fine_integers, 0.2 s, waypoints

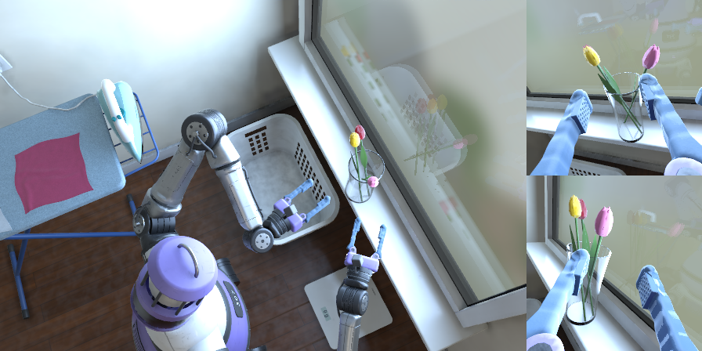R 604 2 266, 65 76 8, 76 -64 -5, 54. L 500 137 327, 96 28 -10, 29 -95 8, 54. Camera 275 -249 1578, 8 37 -93, 92 -39 -7
60375,229,26635,-16289,-7000,-17299,5440,49988,13678,32679,-21942,-4071,-20169,5424

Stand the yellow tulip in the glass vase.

done
